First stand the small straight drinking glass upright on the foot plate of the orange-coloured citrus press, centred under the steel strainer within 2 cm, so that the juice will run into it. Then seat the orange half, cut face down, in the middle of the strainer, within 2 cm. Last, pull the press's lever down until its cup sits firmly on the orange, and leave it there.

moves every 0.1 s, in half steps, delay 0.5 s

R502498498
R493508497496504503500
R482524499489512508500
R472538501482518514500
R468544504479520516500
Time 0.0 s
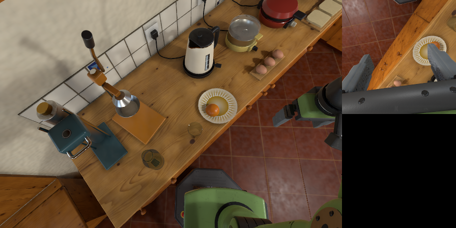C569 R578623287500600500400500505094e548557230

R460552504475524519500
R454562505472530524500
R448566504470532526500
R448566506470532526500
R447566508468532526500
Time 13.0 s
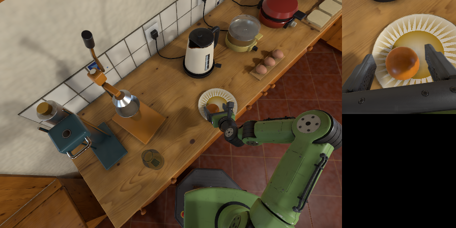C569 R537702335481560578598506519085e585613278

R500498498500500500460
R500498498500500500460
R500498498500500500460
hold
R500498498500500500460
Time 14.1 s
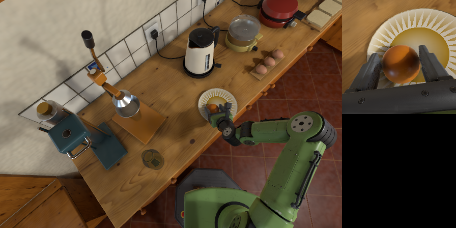C569 R537707336481560578598506519065e585620280

R500478498
hold
hold
R502498498
R500496498
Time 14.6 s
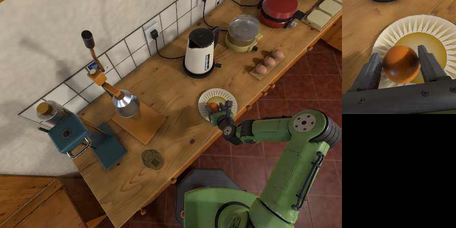C569 R537702336481560578598506519063e584614279

R489486494500496500500
R472474491502490500500
R449464487502482500500
R425458482504476501500
R410454478504472501500
R404454475504468501500
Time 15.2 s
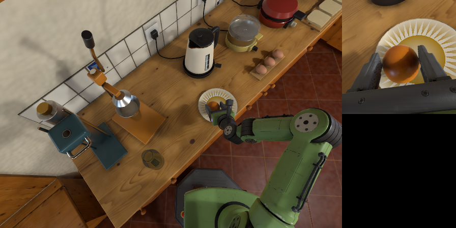C569 R537700336481560578598506519063e583611279

R402454476504466499500
R403454474504464499500
R405454473502464500500e473476499
R408452475502464500500e475476497
R414452474502464500500e471476495
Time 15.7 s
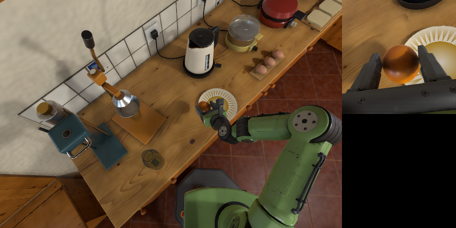C569 R521691333468558575593506536063e577604279

R416454473502464500500
R418454475502464500500
R420454476502464498500
R420454476504464497500
R419458479502466500500
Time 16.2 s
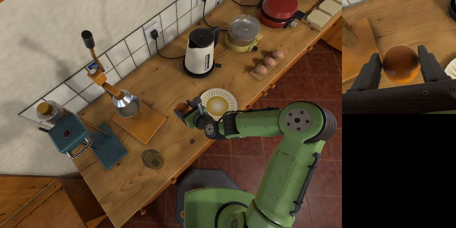C569 R495680327446557562577504564063e568597279

R417466489502472500500
R419476501502480500500
R423486513500490500500
R428492520500496500500
R435496522
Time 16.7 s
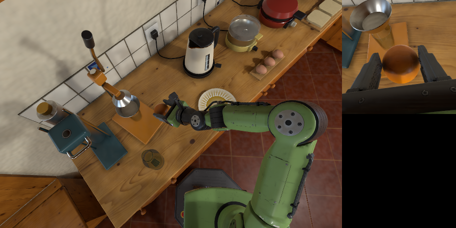C569 R473668320430557542552501586063e559591278

R443498523
R453500519
R462502515
R472508511
R481516508
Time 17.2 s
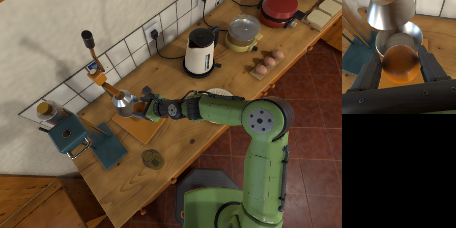C569 R451663322424558530537501593063e545594281

R491522504
R498524500
R502524498
R503522495500500500510
R501512496500500500506
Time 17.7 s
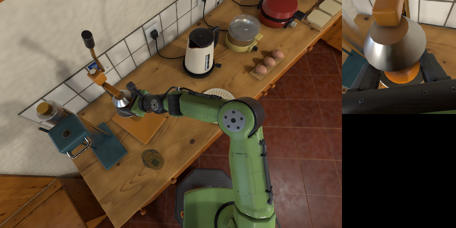C569 R438665327424558530537500593063e534599284

R502502498
hold
hold
hold
hold
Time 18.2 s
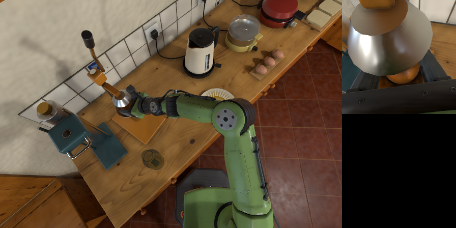C569 R436672328424558530537500593063e532605286

hold
hold
R504496497
R506496497
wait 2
R513480495
R524464489
R551456480
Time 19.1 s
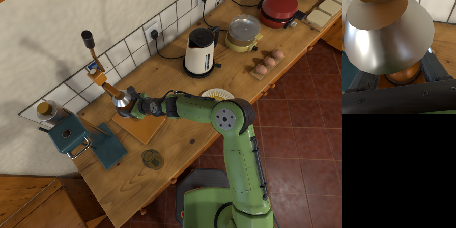C569 R436673328424557530537500593067e532605286

R568464471
R581468466500500502500
R581464466503500504486
R559436479507502515500
R531406492513506526500
R503388506518510533500
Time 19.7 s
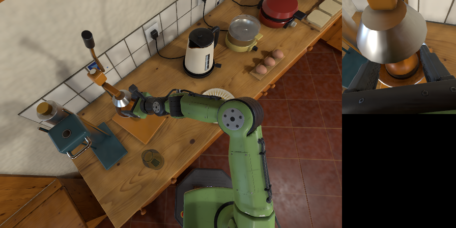C569 R441667326424557531537500593069e537599284

R482380514521510537500e524490487
R477376517521510537500e515496495
R481374518520512539500
R484370513520512539500
R490372510522512539500
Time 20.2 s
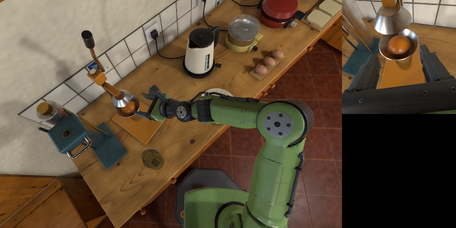C569 R458650320419545537541499591056e556587276

R496372509522514539500
R500374508519514537500
R499382504519512535500
R500396502516510532500
R502420502513508524500
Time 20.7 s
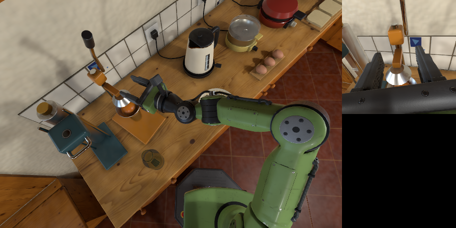C569 R453621324414512549549498587055e558585274

R504444499509506517500
R504470499
hold
hold
R502498498500500502500
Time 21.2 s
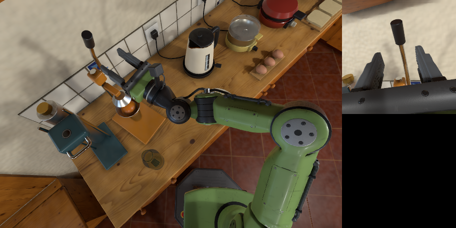C569 R452591326422477558559501581055e556584273

hold
hold
R493492503
R482488512
R471486520
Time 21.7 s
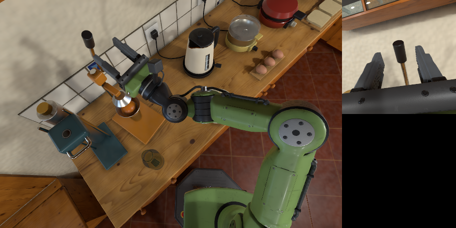C569 R452583327425469559561502579055e555584274

R464484525
R462482527
R466482527
R473484519
R480488512
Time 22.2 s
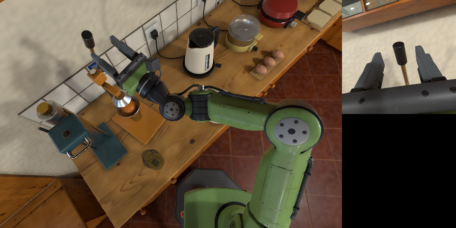C569 R450582328425468558561502579055e553585275

R491494506
R500496500
hold
R503496495500500500460
R503496495500500500460
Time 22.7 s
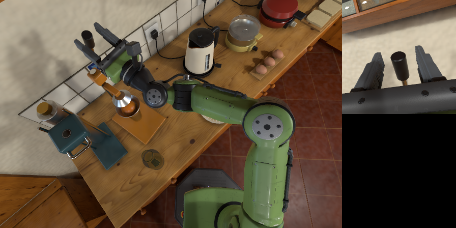C569 R439579336425469558561502579055e542588278

R502496498500500500460
hold
R504498497500500500460
hold
R504496497
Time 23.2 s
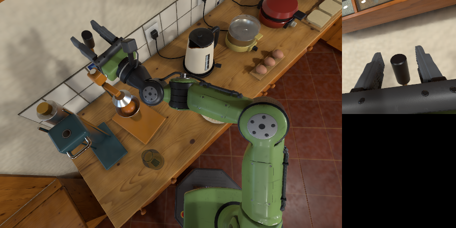C569 R438578337425469558561502579055e542589278

hold
hold
hold
R518504486497500496500
R534514475495500493500
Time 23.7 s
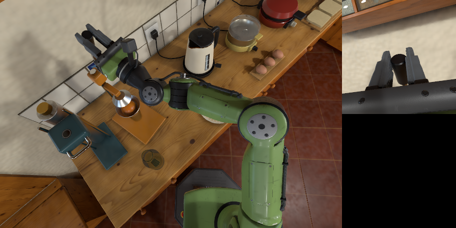C569 R438578337425469558561502579025e542589278

R552530462489498486500
R562542454484498483500
R566556453480498479500
R563564456480498479500
R559572458480498479500
R554578461481496477500
R546586465481496477500
R541592470481496477500
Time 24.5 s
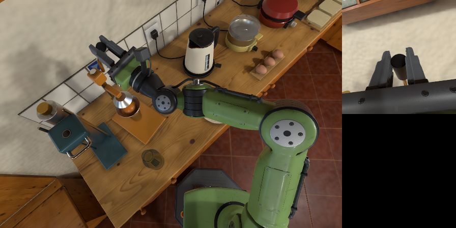C569 R447585330423478560561502579025e552582272

R534596475481496475500
R527592481481494477500
R518576486486494480500
R511558492491498487500
R507542495492498491500
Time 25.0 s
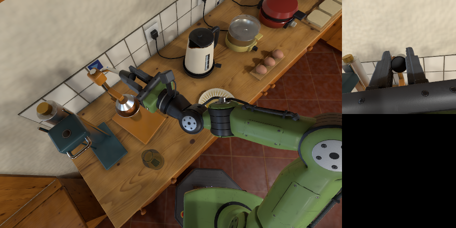C569 R461604320420501560560504580025e563576263

R505534495
R505526495497498494500e507518515
R505526495e507518513
R505522495e501506504
hold
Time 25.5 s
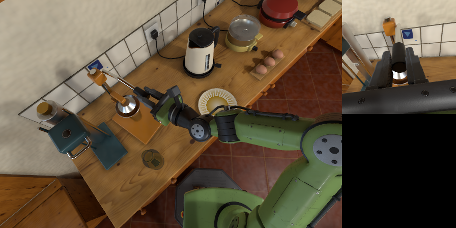C569 R467626316420520557559504581026e566578265

R505520495
hold
hold
hold
hold
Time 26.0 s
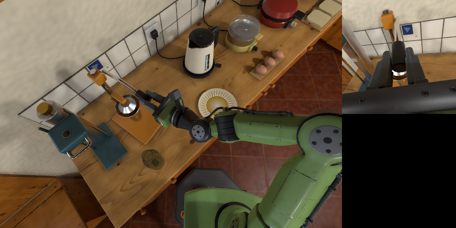C569 R467630316420521556558504581025e567583269

hold
hold
hold
R506512497497498496530
R504504497500500500500
